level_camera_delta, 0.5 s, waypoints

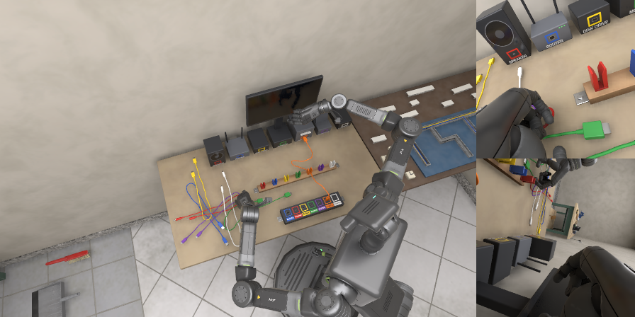R 219 1234 902, -68 53 51, -60 0 -80, 29, tips 15 17 124, 15 78 126, 6 43 74, -10 40 66, -21 39 60. L 8 1448 544, 21 97 11, 47 0 -88, 19, tips 17 -24 106, 17 -72 108, 7 -43 74, -10 -40 66, -21 -39 59. Base. Camera 1461, -3 88 48, 100 4 0

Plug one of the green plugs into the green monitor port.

R500500500500500500499t500501500i500499499m500500500r500500500l500500500 L539491511504514490499t500500500i500501500m500500500r500500500l501500500 B500500500
